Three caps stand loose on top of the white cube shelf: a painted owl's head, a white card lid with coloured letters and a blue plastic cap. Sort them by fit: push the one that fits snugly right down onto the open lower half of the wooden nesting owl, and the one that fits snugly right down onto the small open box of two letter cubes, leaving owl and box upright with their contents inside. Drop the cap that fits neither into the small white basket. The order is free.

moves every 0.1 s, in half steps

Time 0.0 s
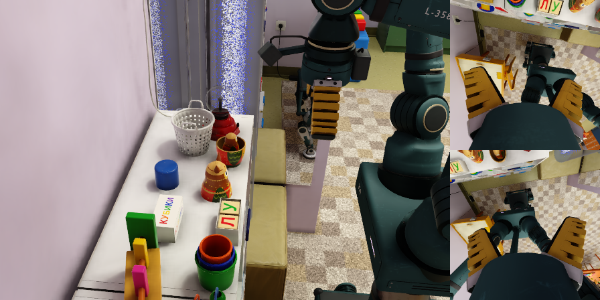C535 R549566500500600500510500599087e617560527 L536588399500600500510500599087e616561383

L500500500500500500480
L493508508500502500500
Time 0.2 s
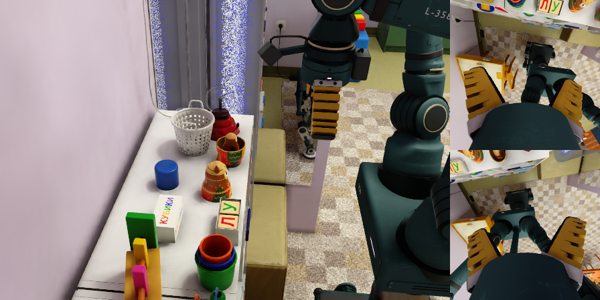C535 R549566500500600500510500599087e617560527 L536588399500600500510500599087e616561383

L483522520500504500500
L472538537500506500500
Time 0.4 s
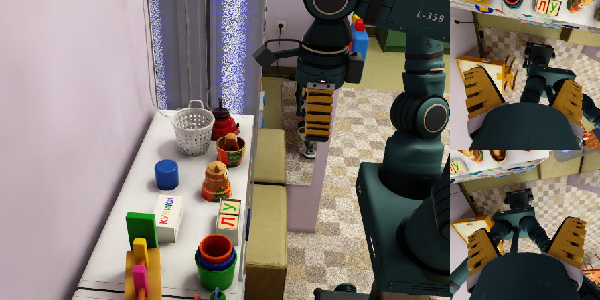C535 R549566500500600500510500599087e617560527 L534591401500600500512500599084e615561383

L461550550500510500500
L454560558500512500500
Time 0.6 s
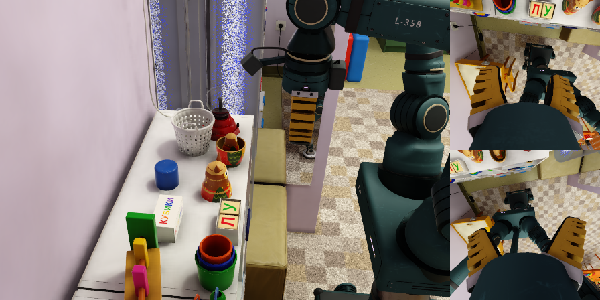C535 R549566500500600500510500599087e617560527 L529597407500600500516500599068e611561384

L450562560500512500500
L451562562501512502500
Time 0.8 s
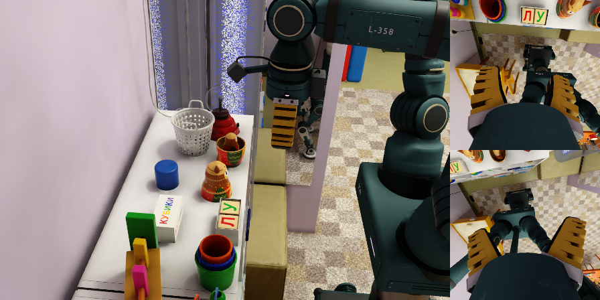C535 R549566500500600500510500599087e617560527 L524603414501600500521500598068e605561385

L450564564501512502500
L452564564501512502500
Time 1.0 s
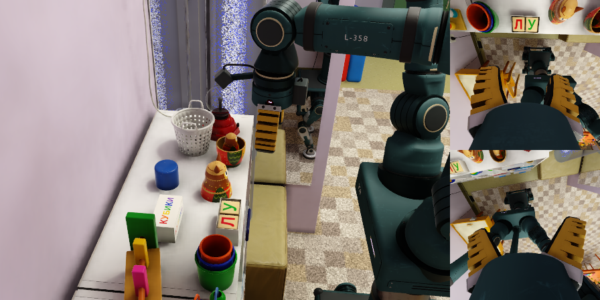C535 R549566500500600500510500599087e617560527 L519610421500600500525500597068e598562387

L449566563500512500500
L449564563500512500500
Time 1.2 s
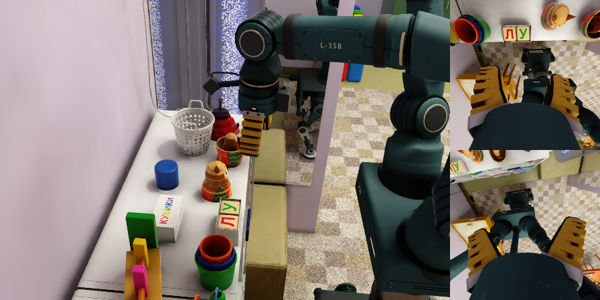C535 R549566500500600500510500599087e617560527 L514617427501600499529500596068e591563389

L451562562501512502500
L452564564501512502500
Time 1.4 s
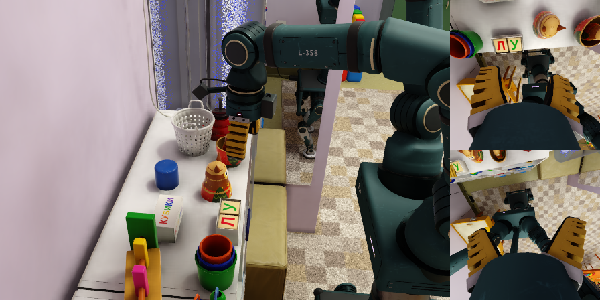C535 R549566500500600500510500599087e617560527 L508624434500600500534500594068e583565392

L453562561501512502500
L452562559500512500500
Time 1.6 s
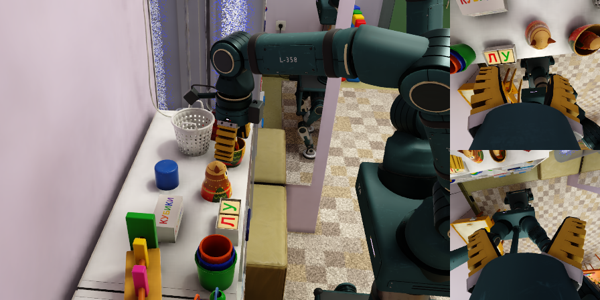C535 R549566500500600500510500599087e617560527 L503631441500600500538500593068e576568396

L455558555500512500500
L462550547501510502500
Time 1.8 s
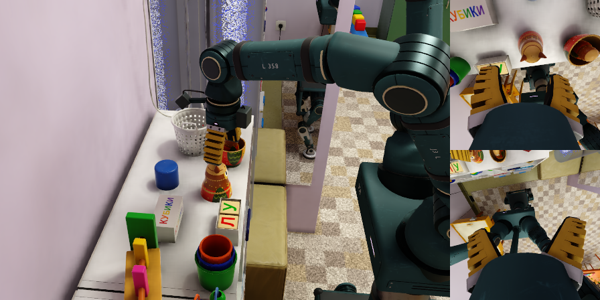C535 R549566500500600500510500599087e617560527 L499637447501600499542500591068e569571400

L471536535501506502500
L483520520
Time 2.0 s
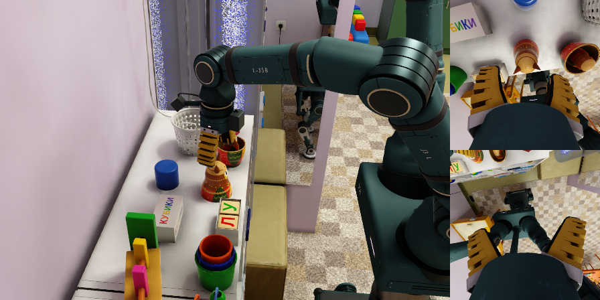C535 R549566500500600500510500599087e617560527 L496641450500600500543500590068e564574402

L493508508
hold
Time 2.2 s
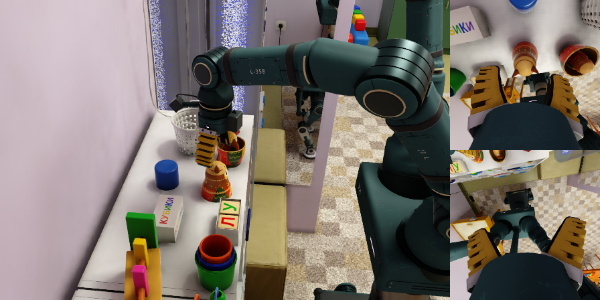C535 R549566500500600500510500599087e617560527 L495641451500600500543500590068e563575403

hold
L502502499
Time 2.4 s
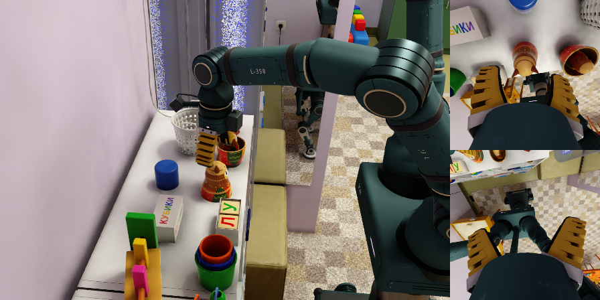C535 R549566500500600500510500599087e617560527 L496641451500600500543500590068e563575403

L502520499
L499540498
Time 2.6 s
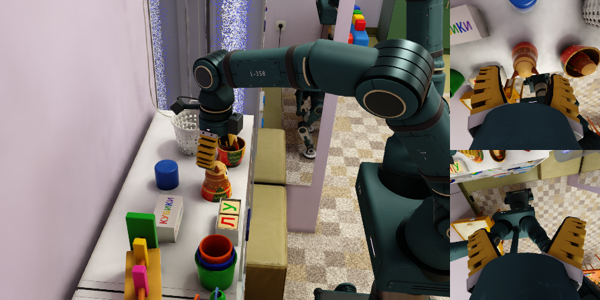C535 R549566500500600500510500599087e617560527 L496644451500600500543500590068e563575403

L499550498500502500500
L500552500
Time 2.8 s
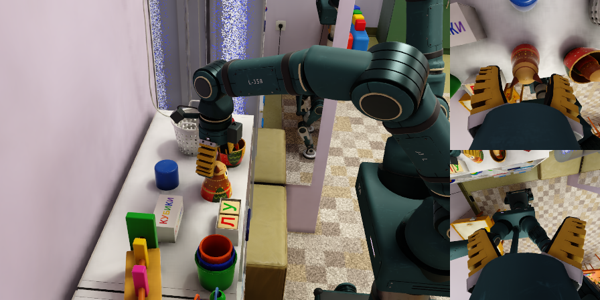C535 R549566500500600500510500599087e617560527 L495649450500600500544500590068e562576403

L501550502
L500540500
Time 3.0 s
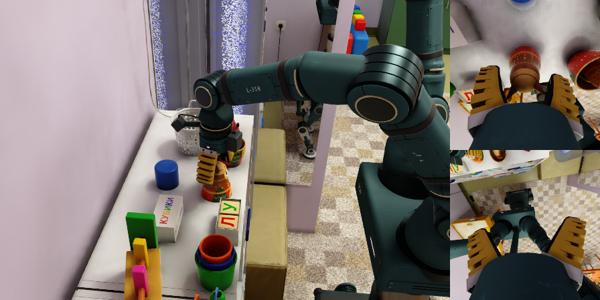C535 R549566500500600500510500599087e617560527 L496653451500600500544500590068e560577404

L500524500
hold
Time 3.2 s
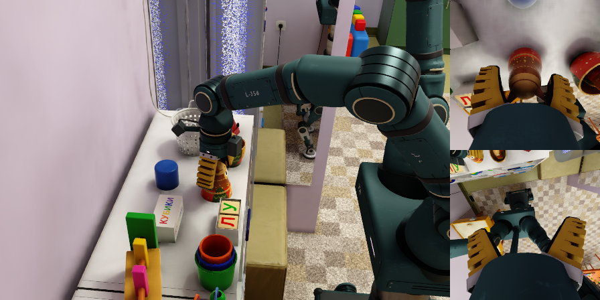C535 R549566500500600500510500599087e617560527 L496656451500600500544500590068e559578404

hold
hold
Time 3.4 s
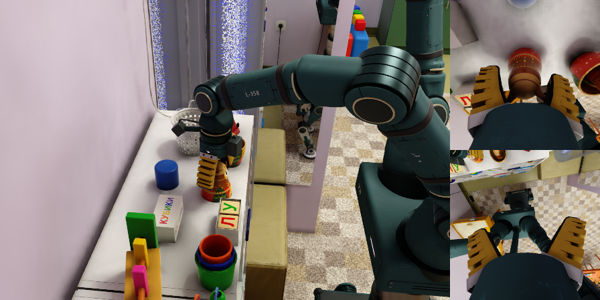C535 R549566500500600500510500599087e617560527 L496656451500600500544500590068e559578404

L500500500500500500467
hold
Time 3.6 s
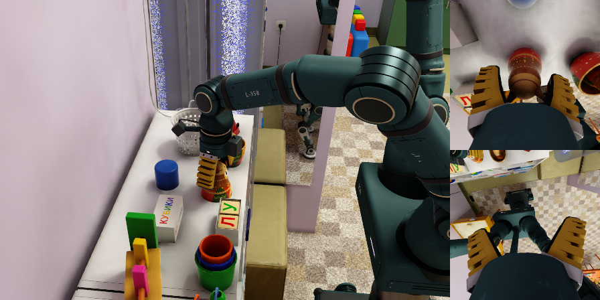C535 R549566500500600500510500599087e617560527 L496656451500600500544500590068e559578404

hold
hold
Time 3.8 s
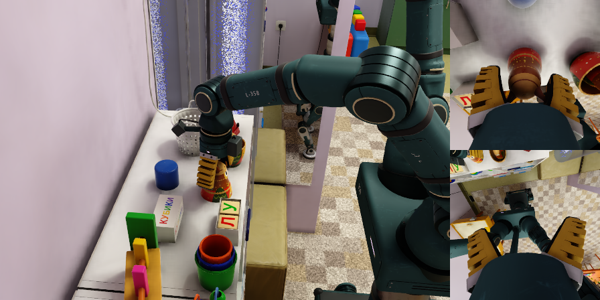C535 R549566500500600500510500599087e617560527 L496656451500600500544500590061e559578404

hold
hold
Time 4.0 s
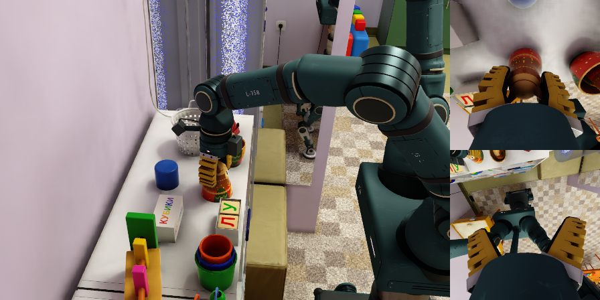C535 R549566500500600500510500599087e617560527 L496656451500600499544501590047e559577404

hold
hold
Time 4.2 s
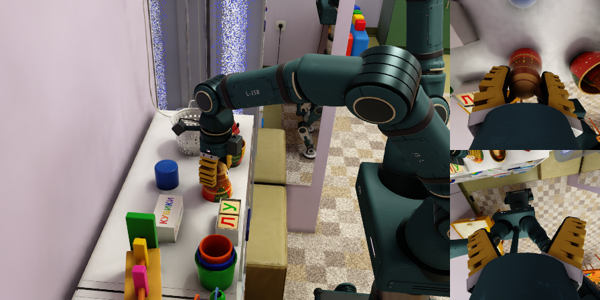C535 R549566500500600500510500599087e617560527 L496656451500600499544501590047e559577404

hold
hold
